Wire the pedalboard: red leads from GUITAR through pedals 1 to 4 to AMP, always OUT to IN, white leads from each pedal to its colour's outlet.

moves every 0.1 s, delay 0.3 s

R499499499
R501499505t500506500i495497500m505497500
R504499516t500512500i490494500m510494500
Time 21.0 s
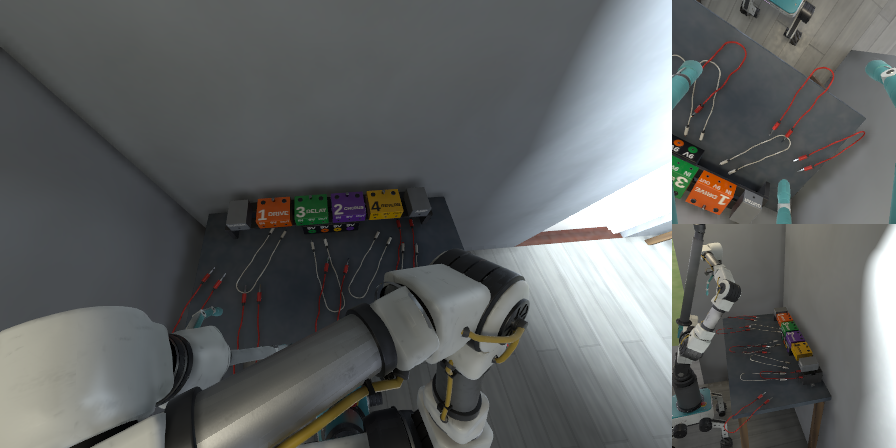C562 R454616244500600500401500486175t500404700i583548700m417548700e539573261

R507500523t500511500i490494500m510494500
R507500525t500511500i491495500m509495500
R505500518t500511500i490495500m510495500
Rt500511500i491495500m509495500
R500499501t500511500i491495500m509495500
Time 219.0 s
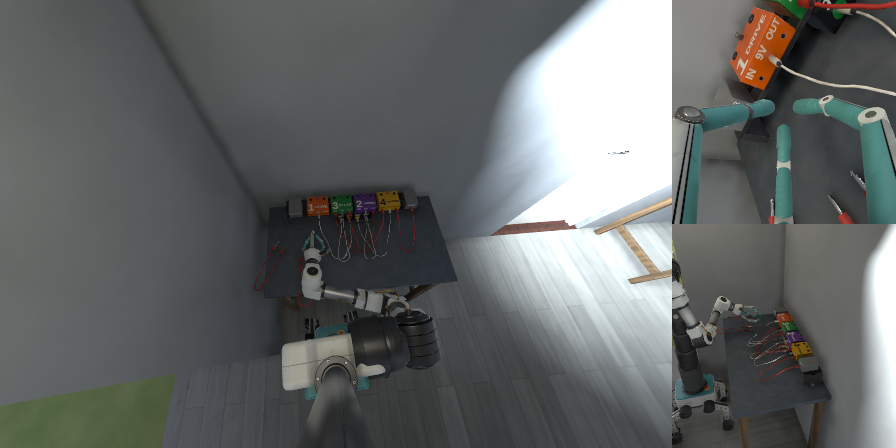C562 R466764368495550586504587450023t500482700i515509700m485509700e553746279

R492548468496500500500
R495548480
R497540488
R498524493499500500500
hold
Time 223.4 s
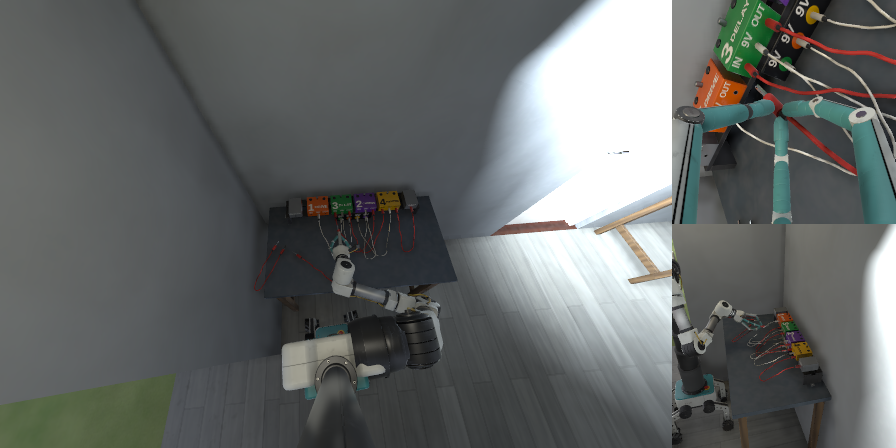C562 R505765376494558581504581442009t500482700i508500697m493500696e591734278

R545510534
R529517530
R512520524
R501515514
R498507506
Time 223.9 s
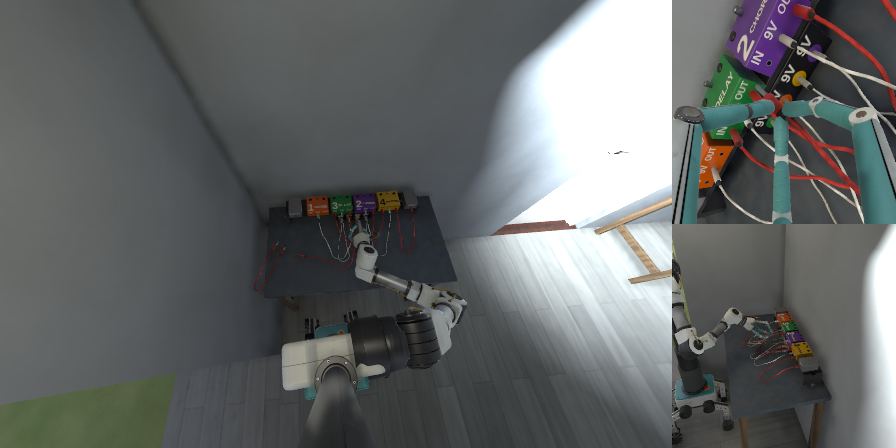C562 R529768393494558581505581442009t500482700i508500697m493500696e604723280

R499501500
hold
hold
hold
R499499503
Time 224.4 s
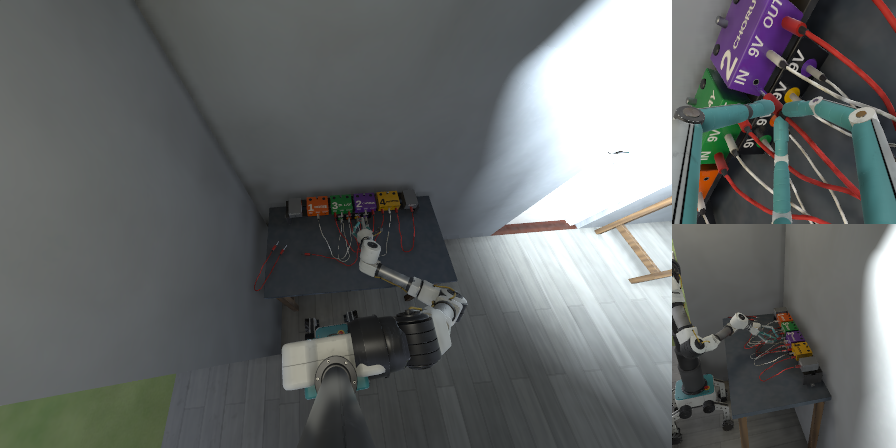C562 R530772397494558581505581442009t500482700i508500697m493500696e603724281

R499500506500501500500
R499500508
R498499508
R499497508498500500500
R498496507497500500500
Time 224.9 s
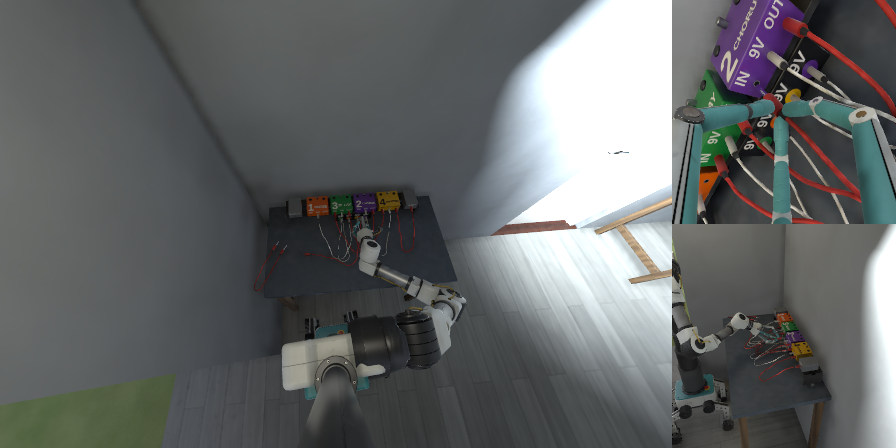C562 R530773399495558581504581442009t500482700i508500697m493500696e602724282

R499497505
hold
hold
hold
R499498501504500500500
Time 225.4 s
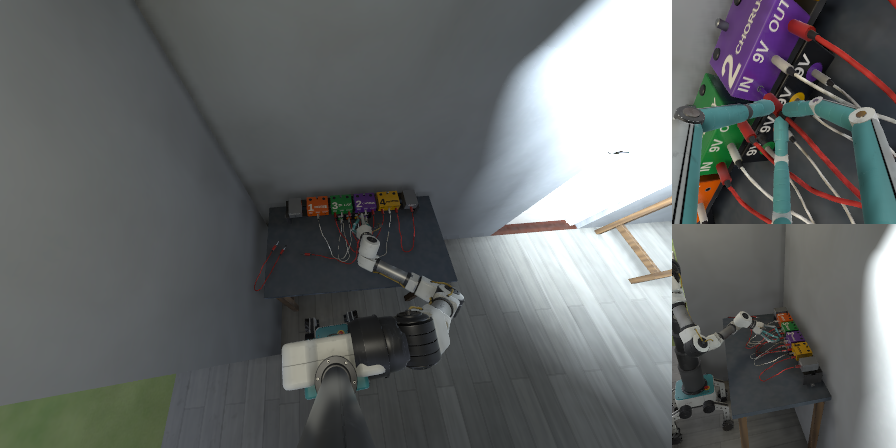C562 R529772401495561579504580439009t500482700i508500697m493500696e601724285

R499499503509500501500
R499500504512500501500
R499500505512500501500
R499498508509500500500
R499497511506500500500
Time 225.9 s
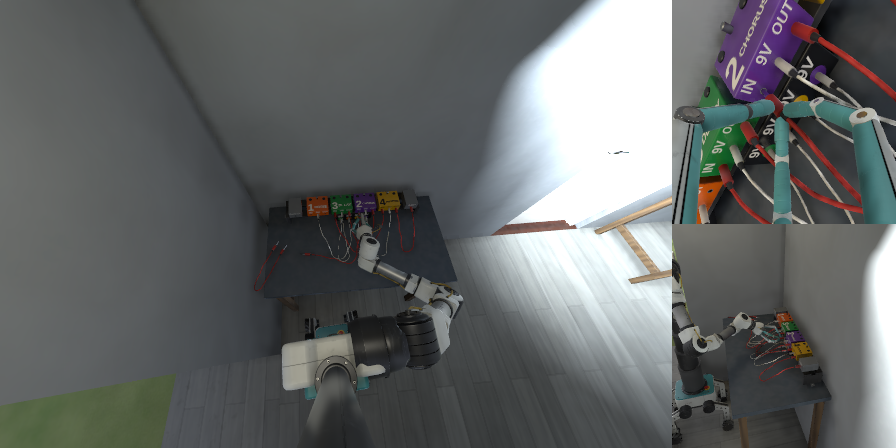C562 R529772403495554584503584446010t500482700i508502697m493502697e600725282

R499496512
R499495514
R499494515i484495494m516493494
R499494514i485494494
R499494509
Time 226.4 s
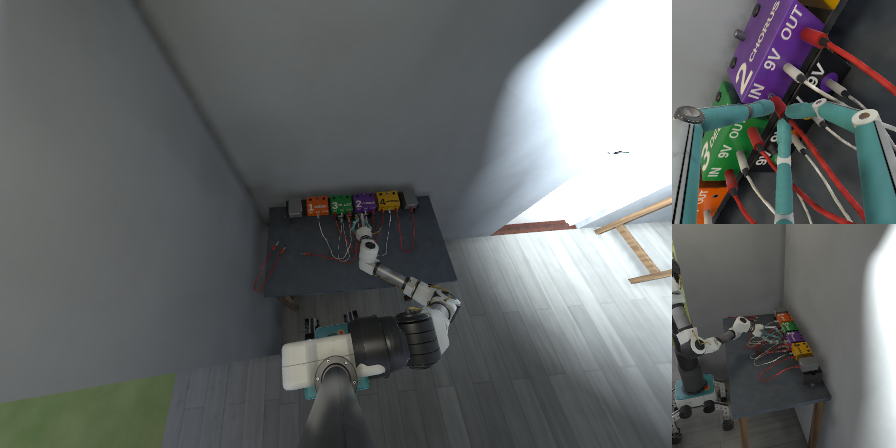C562 R529771406495547588503588453011t500482700i508504697m493505696e598727282

R500494506m515491494
hold
hold
R500496503i509504503m490504503
R500496500i511505504m488504504
R500494496i511505504m487504504
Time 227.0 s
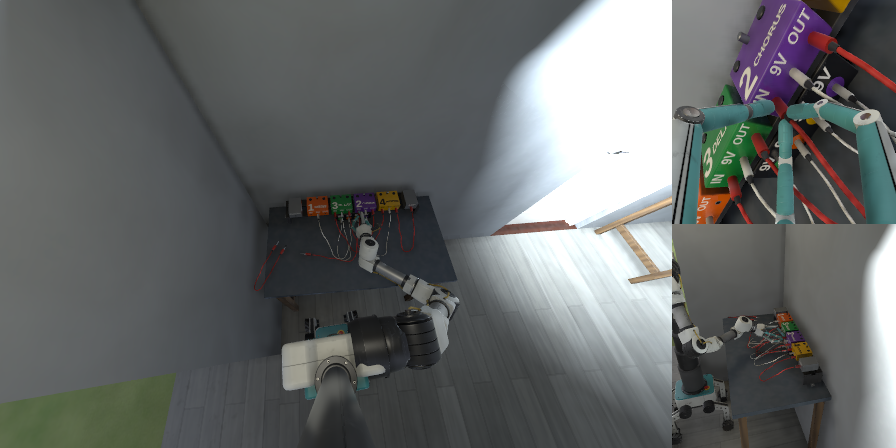C562 R529771408495548588503588453012t500482700i508505697m493506697e598727283

R498492489500499500500i503501501m494502502
R491484481497495498500i499499499m501499499
R482480475493490496500i497499499m504498499
R469482470489482494500i498499499
R458489466486475492500
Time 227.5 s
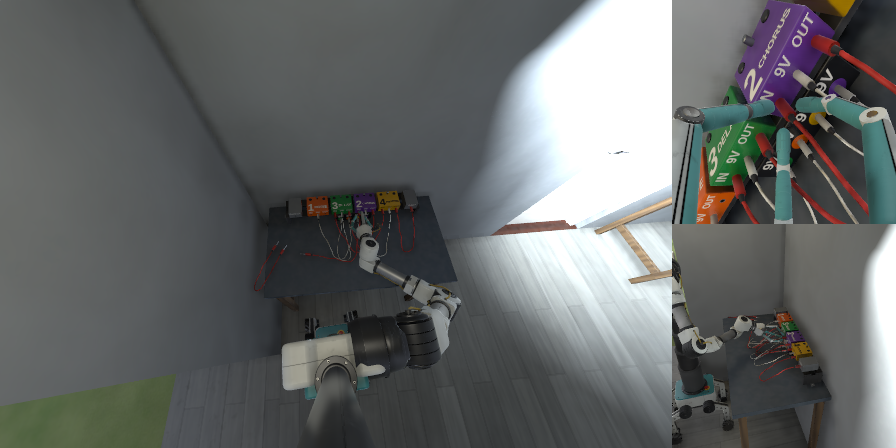C562 R528768405493548588504588452028t500482700i518510700m481510701e600726282

R451494463486470492500e516472523
R449496463487468493500e513472525
R448497463489466496500e511472525
R449497464491465498500e509472525
R449498464493464500500e506474524
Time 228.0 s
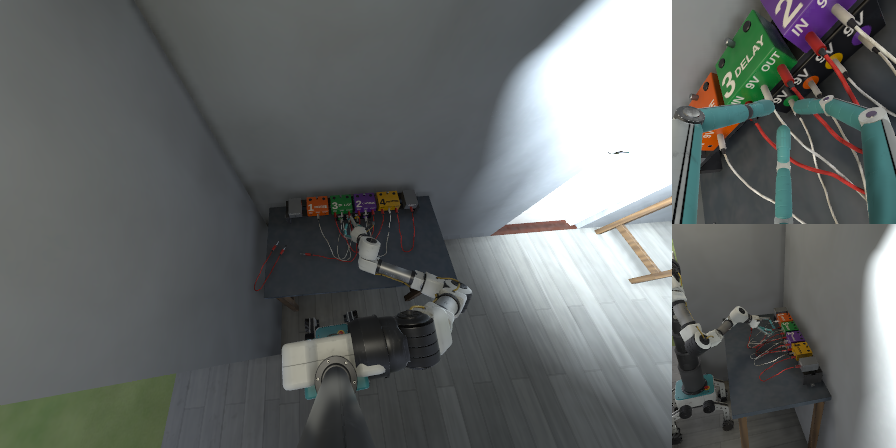C562 R509764389470565570533576444024t500482700i516509699m484509700e607715290

R449498465495464502500
R448499465498464505500
R448501465500464508500e496471532
R449507465502466511500e491466538
R453517469504469512500e484463545
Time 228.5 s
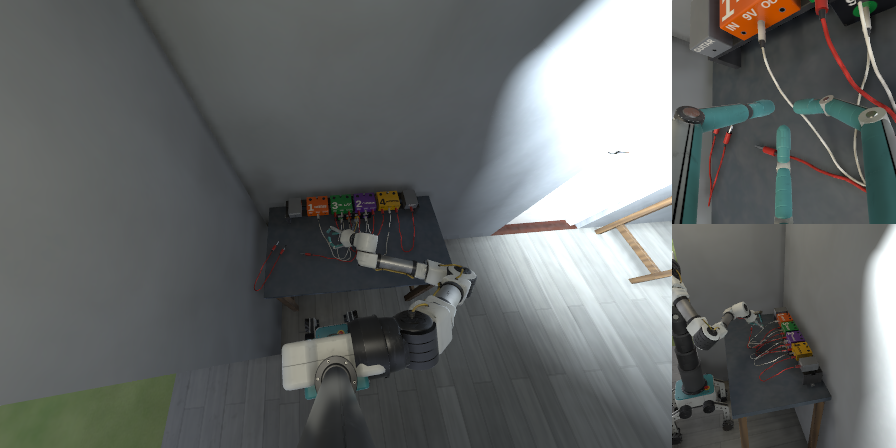C562 R481764370437569535560572467024t500482700i516509699m484509700e607705302

R468537479503479509500e478476538
R484552490e477494526
R495553495500496502500e481506513
R499542496e486511505
R500524497e492507501
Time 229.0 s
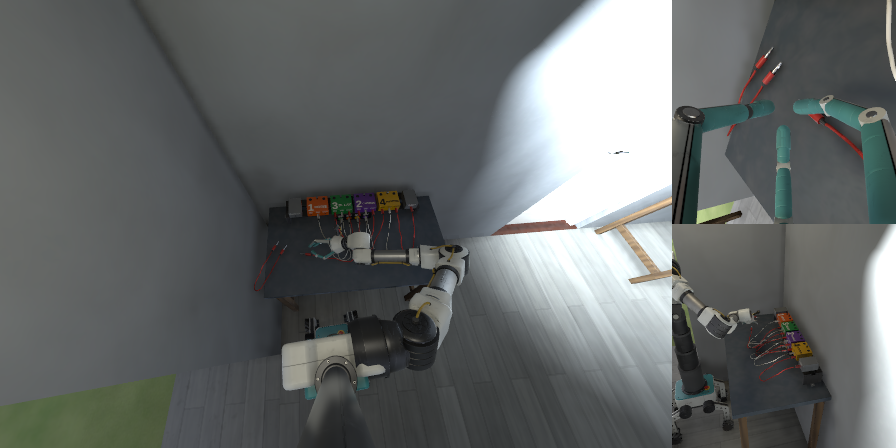C562 R465778359420559513558581490024t500482700i516509699m484509700e600695317

Re497503500
hold
hold
hold
R493509499501500499500
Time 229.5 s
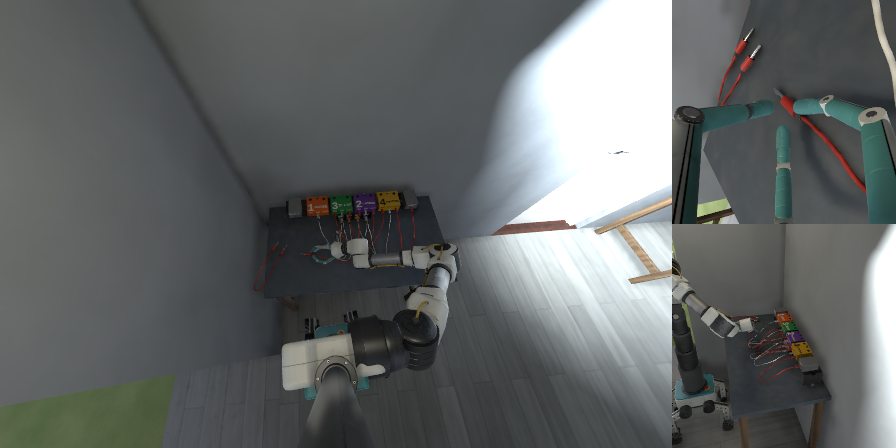C562 R465787358420558512557581491024t500482700i516509699m484509700e596699318

R489518500
R488521500501499499500
R493517501
R497510499
Rm500501500
Ri500503501
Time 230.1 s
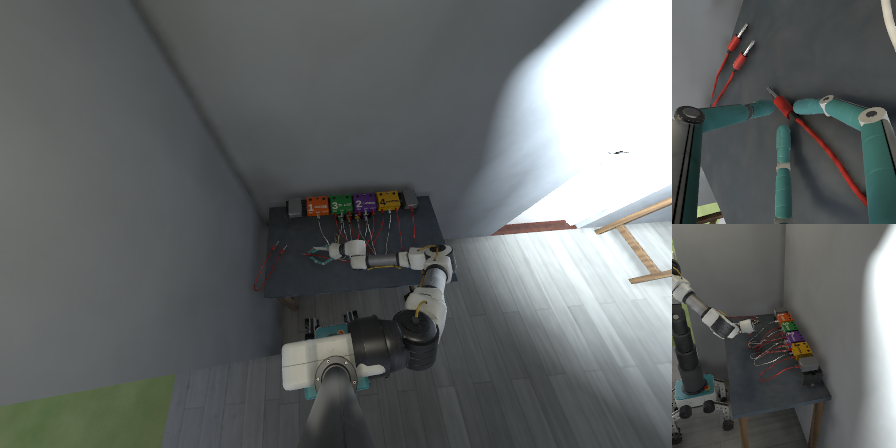C562 R462792358420559512558581492024t500482700i516509699m484509700e592703318

Ri500504501m499505501
Ri500505501m499506501
Ri487496499m515495497
Ri477491492m524491491
Ri482493492m518492492
Ri483496493m516496493
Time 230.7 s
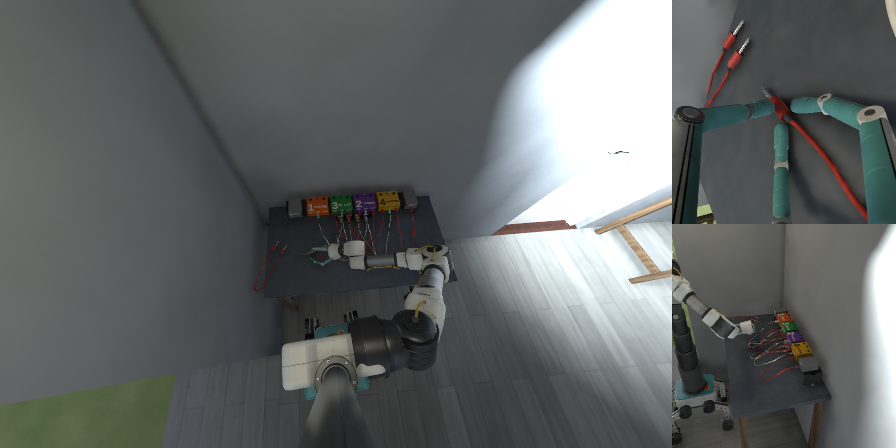C562 R462794359420559512558581492017t500482700i513505699m488504699e591704319

Ri484500494m516499494
hold
hold
R499499499
hold
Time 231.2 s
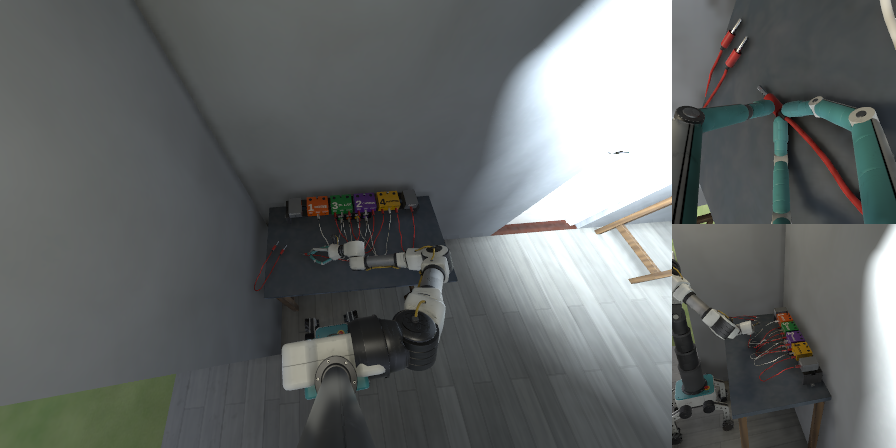C562 R462794358420559512558581492009t500482700i508500697m494500696e591704318

hold
R499483499
R499466499e510477509
R499447499e514462514
R500439499499501499500e515455515
R502439503497507496500e517460509
R506446508495514493500e515472503
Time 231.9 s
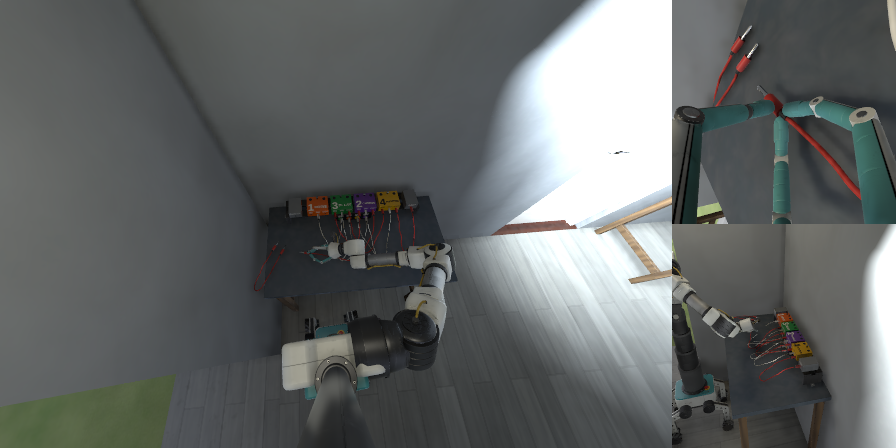C562 R462782358420559512559581492009t500482700i508500697m494500696e594698320

R509463512494523490500e509492497
R511479516495528489500e503511492
R513491518496532490500
R513496519498534491500
R513498519500535494500
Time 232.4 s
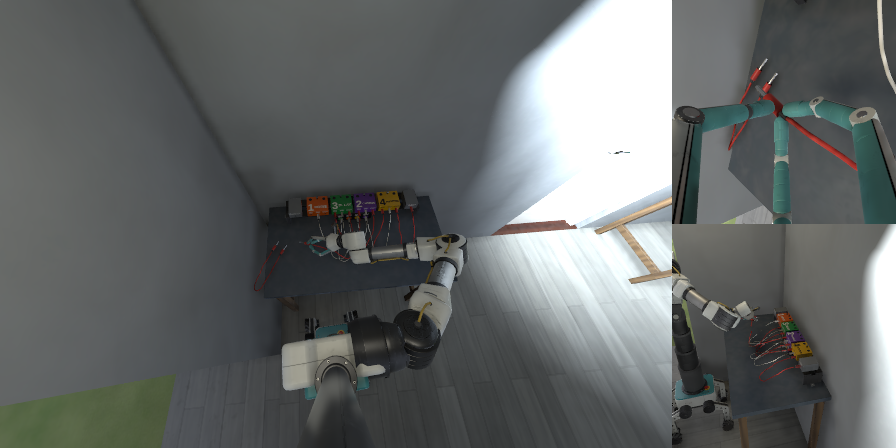C562 R467765365434570529562572469009t500482700i508500697m494500696e599689322

R512498519502535496500
R512499519504535498500
R512500520506535499500
R512501519509535502500
R512502519511534503500
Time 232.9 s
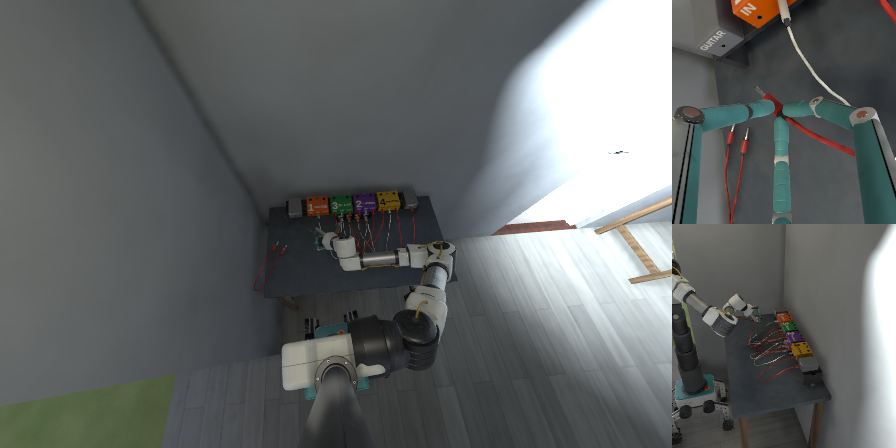C562 R475764376463573557542568440009t500482700i508500697m494500696e591702320

R512507521513531505500
R510513523513527505500
R505519523509518504500
R501521521
R499515513
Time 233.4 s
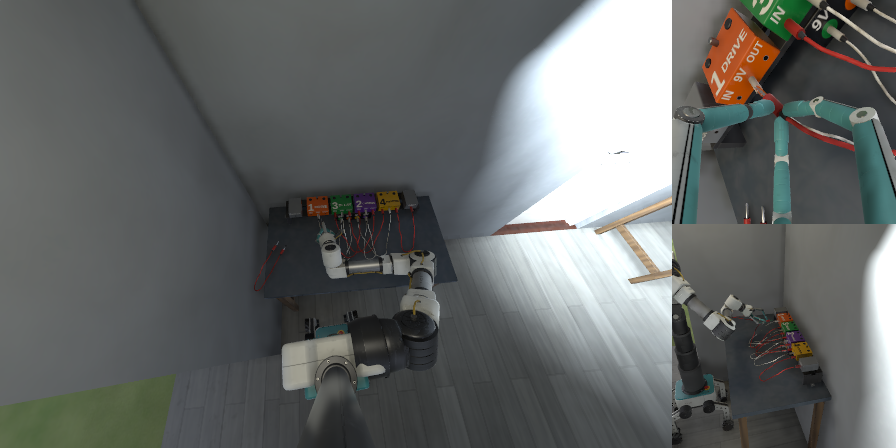C562 R482767386489562578510579439009t500482700i508500697m494500696e578716316

R500507506
hold
hold
hold
R499499503500501500500
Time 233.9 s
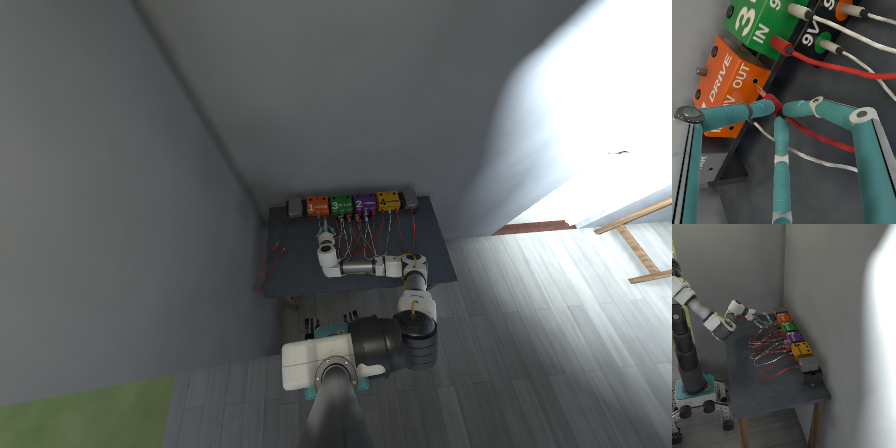C562 R483772392494559581504581442009t500482700i508500697m494500696e574719315

R499499506500503500500
R498499508
R498499508
R498497508499501500500
R499496507497500499500
R498497505
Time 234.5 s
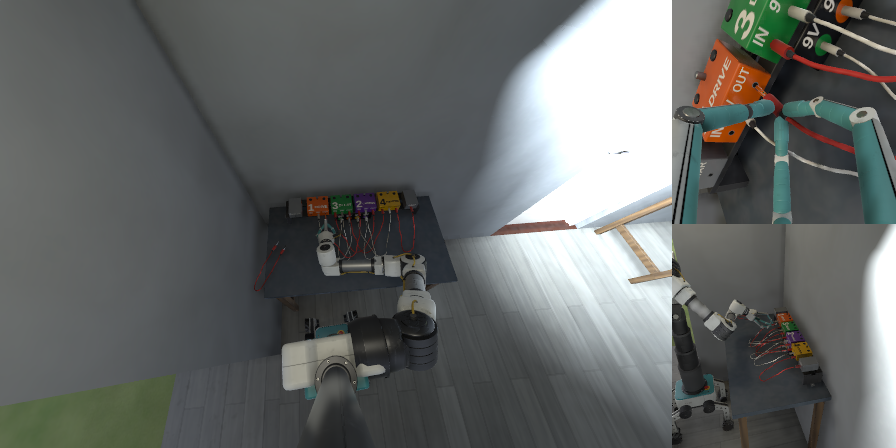C562 R483773395496559581503581441009t500482700i508500697m494500696e572719316

R499498502
hold
hold
hold
R499499500504500501500
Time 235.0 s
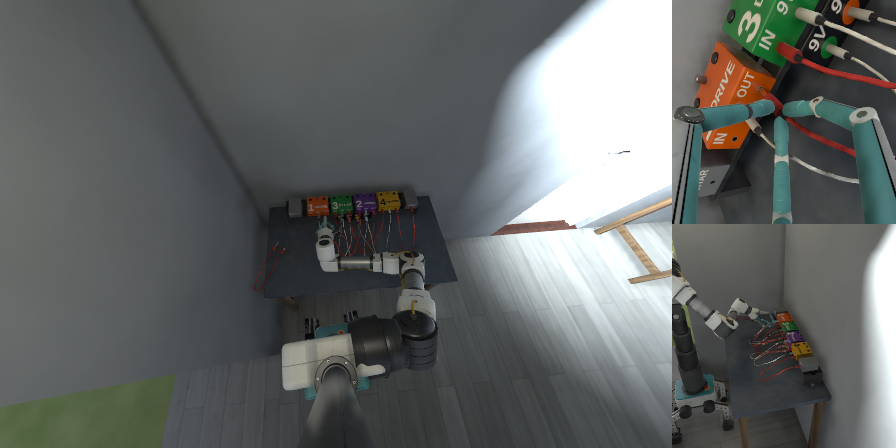C562 R483772397497561579503579439009t500482700i508500697m494500696e572718318

R499500502509500501500
R499502503512500501500
R498501505513500501500
R498499508509500501500
R499497510506500501500
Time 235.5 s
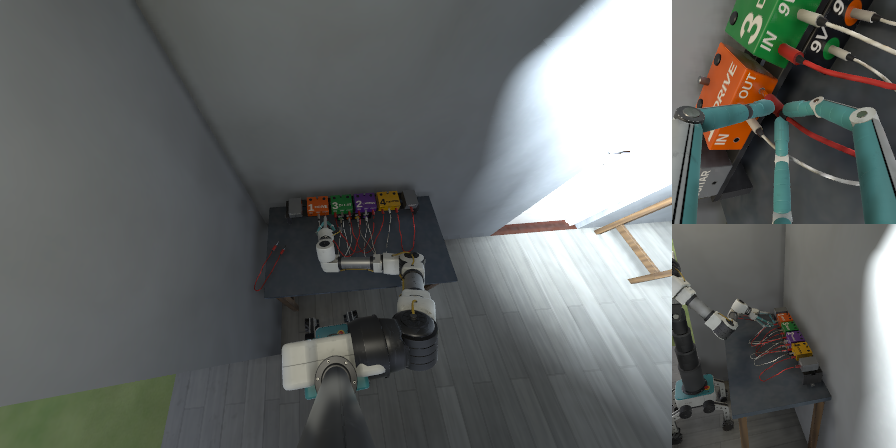C562 R483772398496554584503584446010t500482700i508501697m494501696e571720316

R499496512
R500495513
R500494514
R500494512
R500495509i484495494m516494494
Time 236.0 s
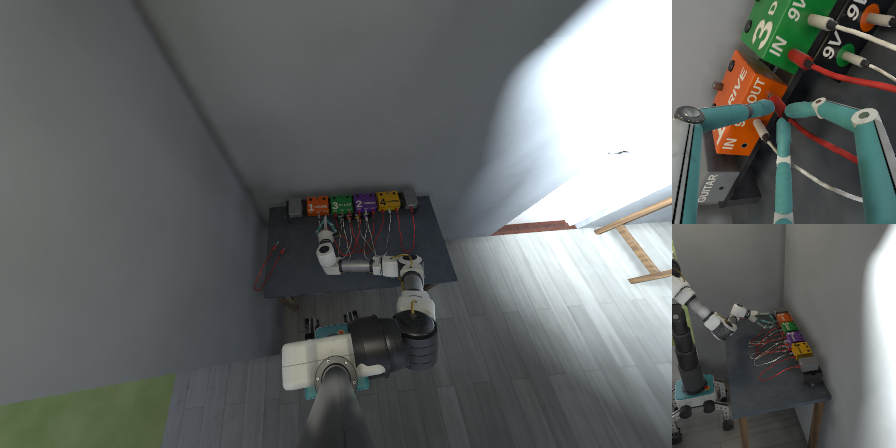C562 R482771402496547588502588453011t500482700i509504697m494504696e571720316

Rm516492494
R500496506
Rm515491494
hold
Ri508504503m490504504
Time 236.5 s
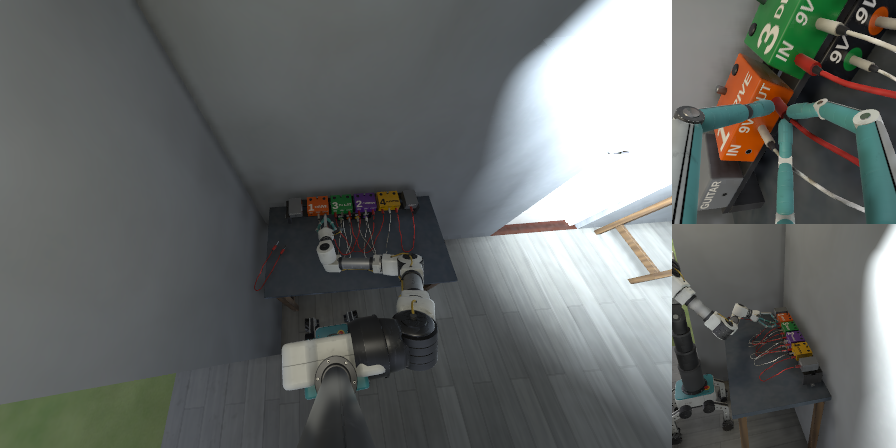C562 R482771404495547588502588453012t500482700i509505697m494506697e571720317

R500497504i509505503m488504504
R500498500i510504503m487504504
R499498493i504502501m492502502
R498492486i499500500m496501501
R492484481499501499500i498499499m498501500
R484479477498501499500m502499499
R469483471496502500500m504499499e477504505
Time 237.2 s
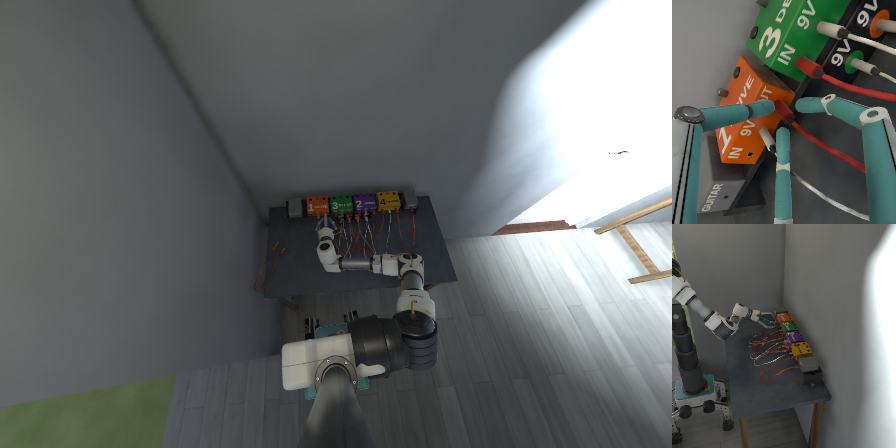C562 R482769402496547588502588453028t500482700i517510700m480510701e571720316

R456490467495502500500m504499499
R447495464494503500500m503499499
R445497463493503500500
R445498463493504500500
R446498463493504500500
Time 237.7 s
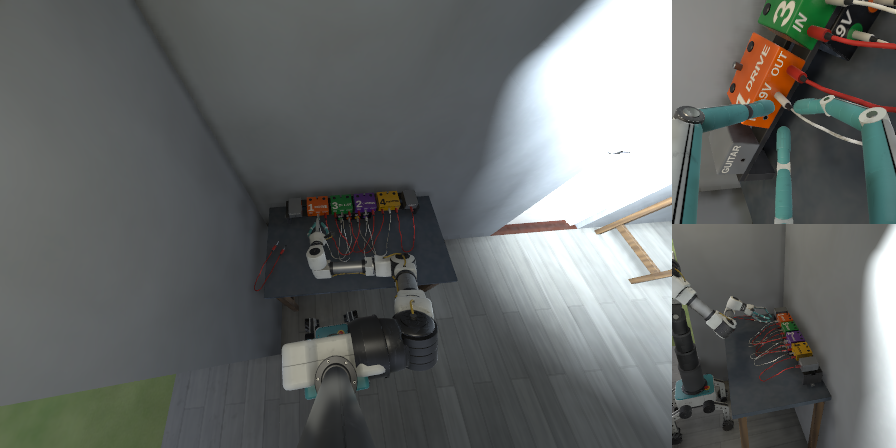C562 R468764390498552585500585448024t500482700i516509699m484509700e559723317

R445498463493503500500
R445498463494503500500
R446498464494503500500
R446499464494504500500
R448508466493503500500
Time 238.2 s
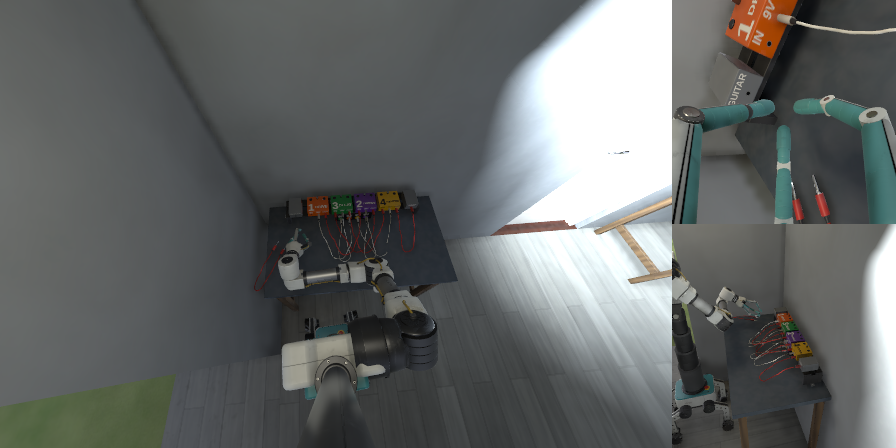C562 R443764372503561579497579439024t500482700i516509699m484509699e533727313

R453521468494503500500
R464537475495502500500
R474547482497502500500
R484547489498501500500
R490538493
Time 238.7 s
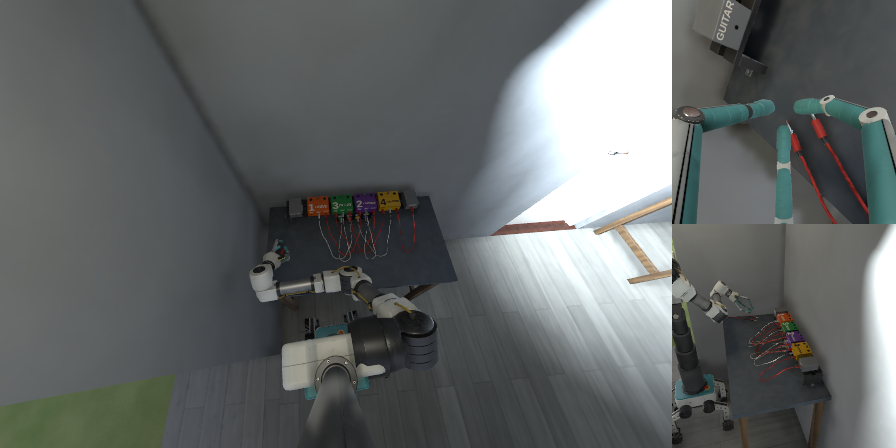C562 R424771359507568573494574433024t500482700i516509699m484509699e510728304

R495523496
hold
hold
hold
R501499499
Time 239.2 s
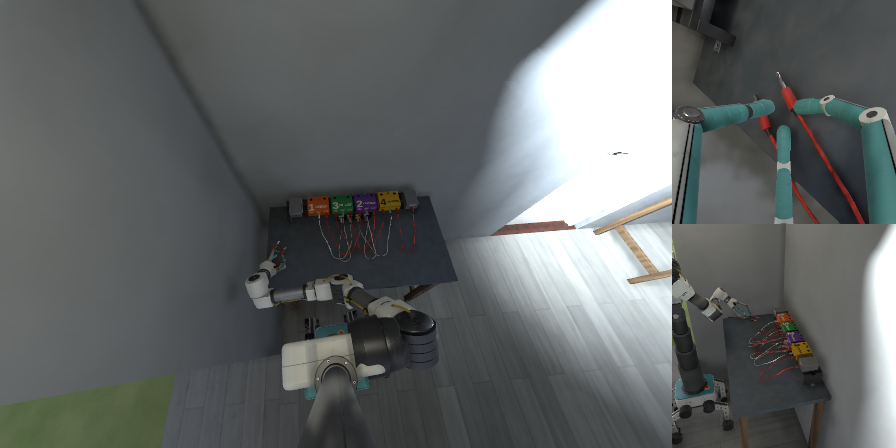C562 R420787356507569572493573431024t500482700i516509699m484509699e504729298

R501501500
R501508504499501500500
R501517508
R500519508499501501500
R500517505
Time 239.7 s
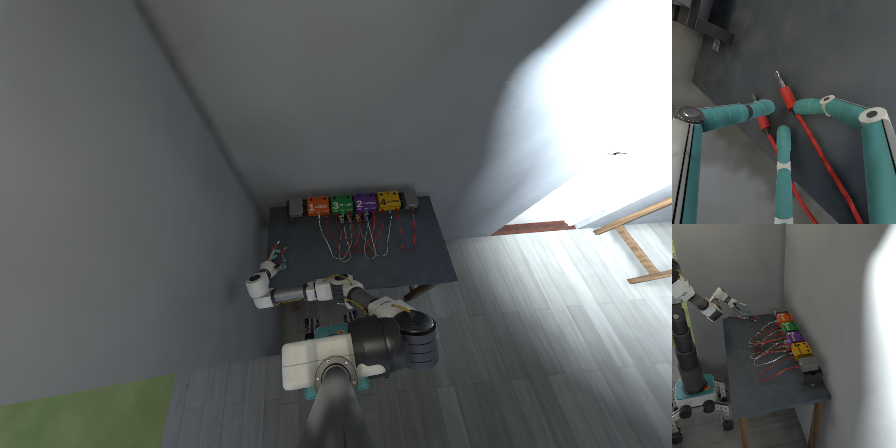C562 R420788357507569572493572431024t500482700i516509699m484509699e504729298

R500509501
R500504499500500500500
Ri500503501m500503501
hold
Ri500505502m499505502
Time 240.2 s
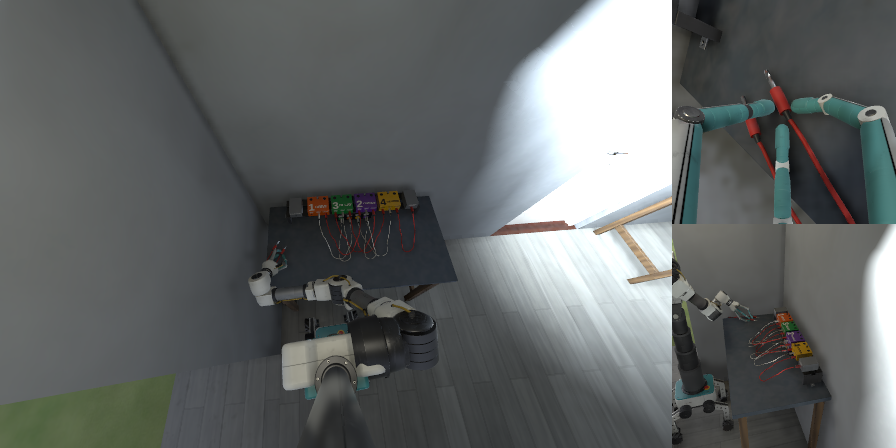C562 R420793359508570571492572431021t500482700i515506698m485506699e503729297

R501502500i487496499m515494497
Ri477492492m523491492
Ri482493493m517492493
Ri484496493m516495493
Ri485499494m515498494
Rm515499494
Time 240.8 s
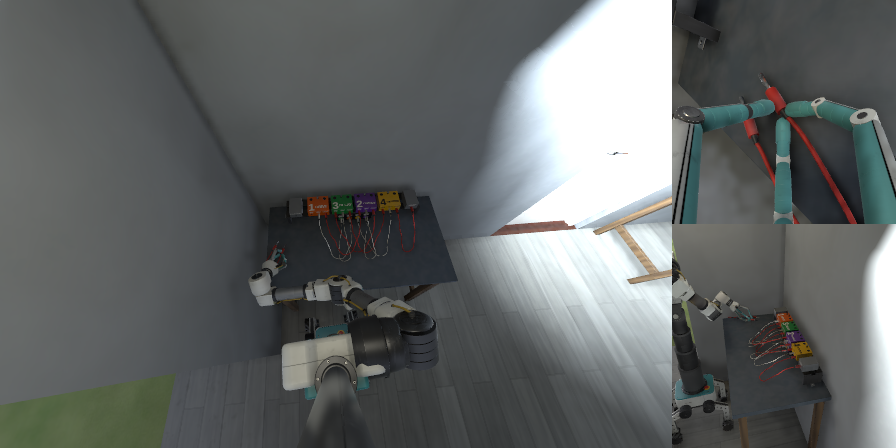C562 R420794359508570571492571430010t500482700i508500697m493501697e503729297

hold
Ri485499495
hold
hold
R503484499
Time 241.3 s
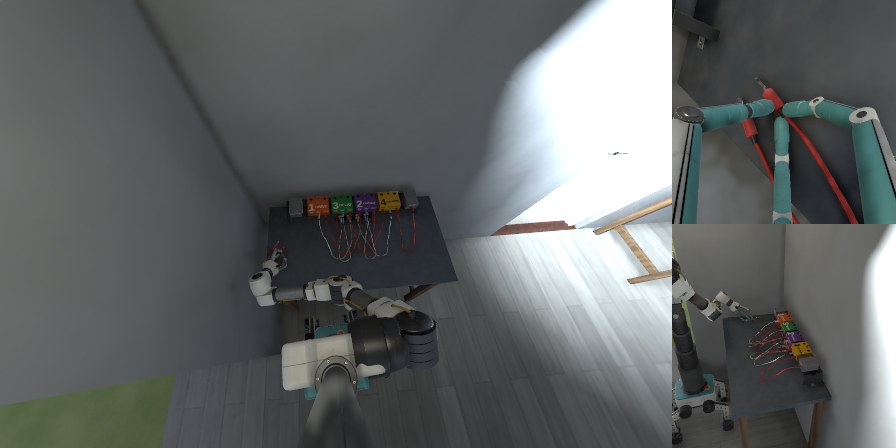C562 R420794359508570571492572431010t500481700i508501697m494501696e503729297

R509470499500499500500
R527462501500496500500e539504523
R546464503500493500500
R559467506501492500500
R562469509501492500500
R561471514501492500500
